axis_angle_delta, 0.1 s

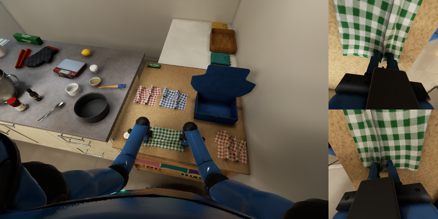R 468 -89 15, 0 0 -100, 100 0 0, 25. L 468 173 15, 0 0 -100, -100 1 0, 25. Base. Head 7 56. Camera 101 8 948, 55 7 -83, 12 -99 0

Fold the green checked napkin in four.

right position: -0.4 0.0 0.0; gripper: 3.3
left position: -0.4 0.0 0.0; gripper: 3.3
base: 0.0 0.0 0.0
